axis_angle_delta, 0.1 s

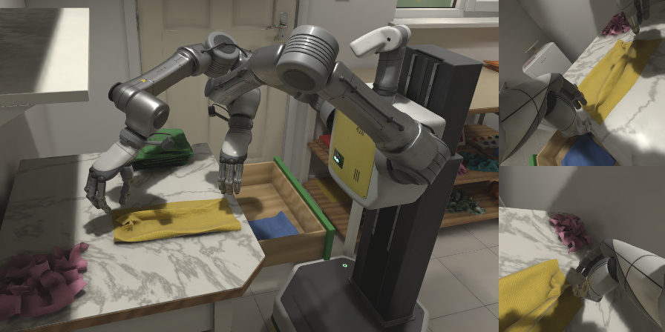R 782 38 864, 5 -3 -100, 91 42 3, 26, tips 15 30 134, 25 72 135, 7 72 135, -11 72 132. L 491 11 857, 2 4 -100, -43 -90 -5, 35, tips 14 -25 134, 25 -76 135, 7 -76 135, -11 -77 131. Base. Camera 779 946 1457, -30 -82 -49, -95 32 5

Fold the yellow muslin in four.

right position: -0.1 -0.2 1.5; rotation: 0.74 -0.34 -0.58 3.5; gripper: 3.9; thumb: -0.1 -0.7 0.0; index: 0.0 0.7 0.0; middle: 0.0 0.6 0.0; ring: 0.0 0.6 0.0
left position: -0.2 0.0 1.5; rotation: 0.31 -0.03 -0.95 3.7; gripper: 4.4; thumb: -0.1 0.5 0.0; index: 0.0 -0.5 0.0; middle: 0.0 -0.5 0.0; ring: 0.0 -0.5 0.0
base: 0.0 0.0 0.0
